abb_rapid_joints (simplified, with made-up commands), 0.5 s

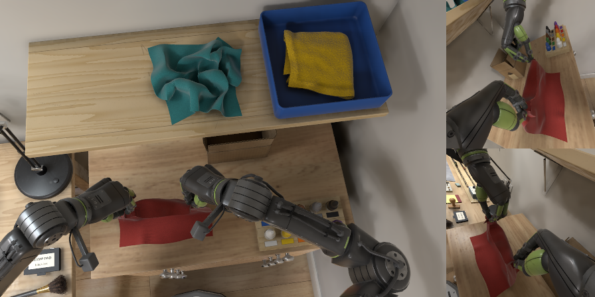R joints 55 49 -50 117 68 -70 32, 458 -121 169, -12 23 -97, 87 49 1, 0, tips 14 37 125, 20 49 125, 6 49 126, -10 43 56, -22 42 51. L joints 59 31 -54 106 68 -76 -1, 472 35 156, 0 -1 -100, -47 88 -1, 0, tips 15 -40 122, 23 -53 124, 6 -53 124, -10 -43 56, -22 -42 51. Torso joints 470. Base. Camera 277 -144 1044, 31 -8 -95, -22 -98 1
T_ROB_R: MoveAbsJ [54.8,49.4,-50.4,116.6,68.2,-70.0,32.3], v10, fine, tool0;
T_ROB_R: g_MoveTo 0.0;
T_ROB_R: Set_thumb [13.8,37.0,125.3];
T_ROB_R: Set_index [20.4,48.6,125.1];
T_ROB_R: Set_middle [5.9,48.7,126.2];
T_ROB_R: Set_ring [-10.0,43.1,55.8];
T_ROB_R: Set_little [-21.9,41.8,50.9];
T_ROB_L: MoveAbsJ [58.5,30.6,-53.6,105.5,67.6,-76.0,-0.6], v10, fine, tool0;
T_ROB_L: g_MoveTo 0.0;
T_ROB_L: Set_thumb [15.4,-39.7,122.4];
T_ROB_L: Set_index [23.2,-53.0,124.1];
T_ROB_L: Set_middle [6.5,-53.2,124.0];
T_ROB_L: Set_ring [-9.8,-43.2,56.0];
T_ROB_L: Set_little [-21.9,-42.0,51.2];
Set_torso [469.7];
Set_base [0.0,0.0,0.0];

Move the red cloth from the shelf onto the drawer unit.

T_ROB_R: MoveAbsJ [52.4,46.5,-52.1,108.4,66.2,-65.3,26.4], v100, fine, tool0;
T_ROB_R: g_MoveTo 0.2;
T_ROB_R: Set_thumb [19.2,71.4,109.5];
T_ROB_R: Set_index [19.3,33.4,118.1];
T_ROB_R: Set_middle [4.5,32.7,116.1];
T_ROB_R: Set_ring [-10.1,43.3,55.6];
T_ROB_R: Set_little [-21.3,41.1,51.2];
T_ROB_L: MoveAbsJ [56.6,28.0,-55.1,96.8,66.1,-71.2,-7.2], v100, fine, tool0;
T_ROB_L: Set_thumb [16.0,-42.7,121.4];
T_ROB_L: Set_index [22.9,-51.6,123.6];
T_ROB_L: Set_middle [6.3,-52.4,123.9];
T_ROB_L: Set_ring [-9.9,-42.7,56.4];
T_ROB_L: Set_little [-21.5,-42.0,51.2];
